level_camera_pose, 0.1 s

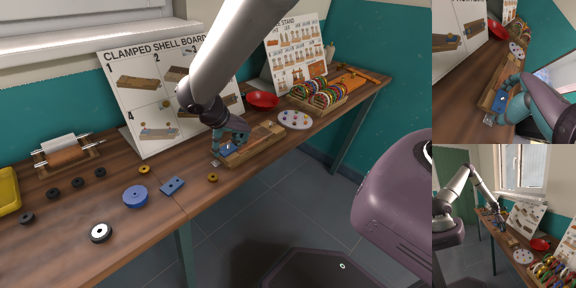R 43 405 478, 0 100 1, 77 -1 64, 65, tips 15 4 124, 24 81 126, 6 85 125, -10 42 59, -22 41 53. Base. Camera 446, 1 64 77, 100 -2 0
R511601369500600501577499564065t500500500i500500500m500500500r500500500l500500500 B500500500

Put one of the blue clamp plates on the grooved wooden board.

R511602370500600500577500564071t500503500i500511499m500507500r500498506l500500503
